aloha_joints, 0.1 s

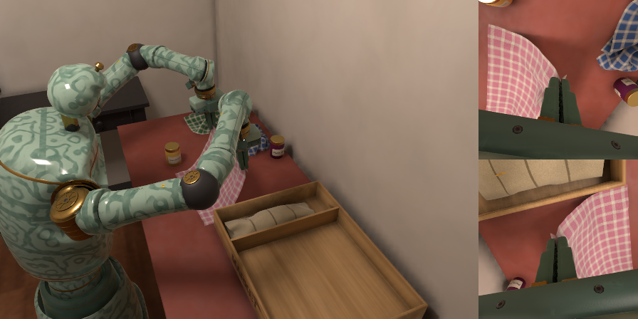R joints 124 28 -89 85 -122 121 106, 581 -141 179, 11 -1 -99, -99 0 -11, 2. L joints 133 25 -101 89 144 -108 15, 560 111 181, 11 0 -99, 98 15 11, 2. Torso joints 196. Base. Camera 239 -1020 906, 28 75 -60, 93 -35 -1
[2.326, 0.444, -1.770, 1.552, 2.513, -1.883, 0.256, 0.02, 2.158, 0.496, -1.554, 1.492, -2.125, 2.112, 1.855, 0.02, 0.196, 0.000, 0.000, 0.000]

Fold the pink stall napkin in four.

[2.353, 0.435, -1.732, 1.493, 2.515, -1.934, 0.167, 0.03, 2.221, 0.480, -1.559, 1.453, -2.131, 2.131, 1.819, 0.03, 0.196, 0.000, 0.000, 0.000]
